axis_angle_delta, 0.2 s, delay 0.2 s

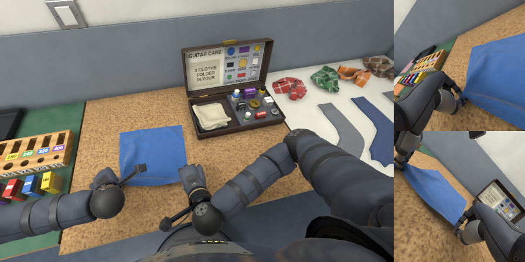R 342 -6 24, 34 -1 -94, 92 23 33, 0, tips 16 39 123, 16 56 125, 6 43 69, -10 41 61, -21 39 56. L 356 232 24, 11 0 -99, -77 -63 -8, 0, tips 16 -37 124, 17 -55 124, 7 -43 70, -10 -40 62, -22 -40 56. Base. Head -8 55. Camera 122 -10 626, 57 -8 -82, -14 -99 0

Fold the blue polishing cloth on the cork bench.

right position: -0.7 -0.1 0.5; rotation: 0.42 0.87 0.26 0.1; gripper: 1.2; thumb: -0.1 -1.1 0.1; index: -0.1 1.0 0.1; middle: 0.0 0.1 0.5; ring: 0.0 0.0 0.3; little: 0.0 0.0 0.3
left position: -0.3 -0.2 0.4; rotation: 0.08 0.03 1.00 0.5; gripper: 1.3; thumb: 0.0 1.0 0.1; index: -0.2 -1.2 0.1; middle: 0.0 -0.1 0.5; ring: 0.0 0.0 0.5; little: 0.1 0.0 0.3
head: -0.2 0.0
